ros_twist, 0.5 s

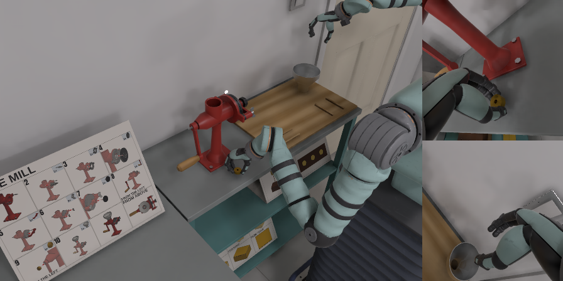R 542 -207 1112, 10 0 -100, 98 16 10, 44, tips 12 11 104, 20 68 105, 5 67 105. L 414 289 844, -1 0 -100, -87 -50 1, 17, tips 13 -24 104, 20 -54 105, 6 -54 106. Base. Camera -228 931 1779, 58 -47 -67, -63 -77 0

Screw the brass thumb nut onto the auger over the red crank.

right_twist: {linear: {x: 0.000, y: 0.000, z: 0.000}, angular: {x: 0.00, y: 0.00, z: 0.00}}
right_gripper: {position: 0.044}
right_thumb: {thumb_x: 0.000, thumb_y: 0.000, thumb_z: 0.000}
right_index: {index_x: 0.000, index_y: 0.000, index_z: 0.000}
right_middle: {middle_x: 0.000, middle_y: 0.000, middle_z: 0.000}
left_twist: {linear: {x: 0.009, y: 0.020, z: 0.074}, angular: {x: -0.47, y: -0.01, z: 0.02}}
left_gripper: {position: 0.002}
left_thumb: {thumb_x: 0.000, thumb_y: 0.000, thumb_z: 0.000}
left_index: {index_x: 0.000, index_y: 0.000, index_z: 0.000}
left_middle: {middle_x: 0.000, middle_y: 0.000, middle_z: 0.000}
cmd_vel: {linear: {x: 0.000, y: 0.000}, angular: {z: 0.000}}
